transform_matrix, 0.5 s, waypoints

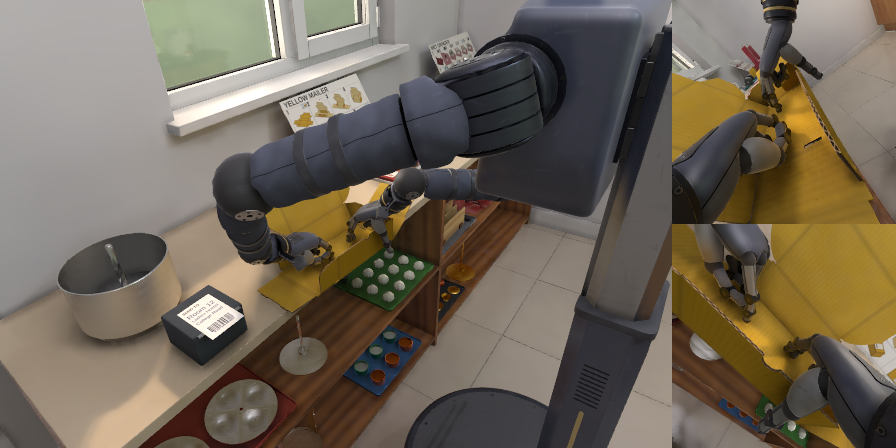R 436 -43 796, 3 -6 -100, 99 10 2, 96, tips 16 -11 123, 24 106 124, 6 104 126, -10 40 66, -21 39 60. L 497 98 783, 1 -33 -95, -1 95 -33, 0, tips 33 -77 96, 28 -88 127, 5 -40 64, -10 -37 59, -22 -37 54. Base. Camera -120 715 1433, 56 -64 -52, -78 -62 -8
right matrix: -0.097 0.995 0.030 0.436 0.993 0.098 -0.063 -0.043 -0.065 0.024 -0.998 0.796; gripper: 0.096; thumb: 0.016 -0.011 0.123; index: 0.024 0.106 0.124; middle: 0.006 0.104 0.126; ring: -0.010 0.040 0.066; little: -0.021 0.039 0.060
left matrix: -1.000 -0.013 0.007 0.497 -0.014 0.945 -0.326 0.098 -0.002 -0.326 -0.945 0.783; gripper: 0.000; thumb: 0.033 -0.077 0.096; index: 0.028 -0.088 0.127; middle: 0.005 -0.040 0.064; ring: -0.010 -0.037 0.059; little: -0.022 -0.037 0.054
base: 0.000 0.000 0.000

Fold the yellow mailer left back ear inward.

right matrix: -0.102 0.995 -0.014 0.435 0.993 0.101 -0.064 -0.043 -0.063 -0.020 -0.998 0.784; gripper: 0.095; thumb: 0.015 -0.012 0.123; middle: 0.008 0.108 0.126; little: -0.021 0.039 0.059
left matrix: -0.990 -0.136 0.034 0.520 -0.141 0.955 -0.260 0.206 0.003 -0.262 -0.965 0.790; thumb: 0.032 -0.078 0.095; index: 0.029 -0.106 0.123; middle: 0.006 -0.039 0.064; little: -0.021 -0.038 0.054
